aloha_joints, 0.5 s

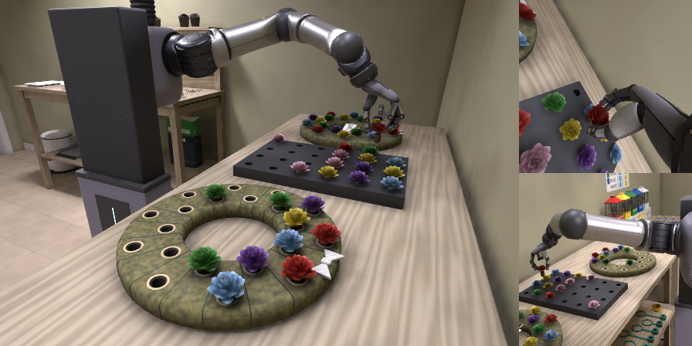R joints 113 36 -94 102 111 -62 -75, 108 -654 989, 0 0 -100, 24 -97 0, 39, tips 13 13 105, 20 64 105, 5 65 105, -8 35 50. Torso joints 769. Base. Camera -698 -695 1177, 84 38 -39, 41 -91 1
[1.965, 0.625, -1.640, 1.788, 1.930, -1.087, -1.301, 0.48, 0.013, 0.013, 0.105, 0.020, 0.064, 0.105, 0.005, 0.065, 0.105, -0.008, 0.035, 0.050, 0.769, 0.000, 0.000, 0.000]

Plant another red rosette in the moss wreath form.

[2.034, 0.732, -1.827, 2.193, 1.999, -1.299, -1.626, 0.27, 0.013, 0.021, 0.104, 0.019, 0.059, 0.105, 0.005, 0.060, 0.104, -0.008, 0.035, 0.049, 0.768, 0.000, 0.000, 0.000]
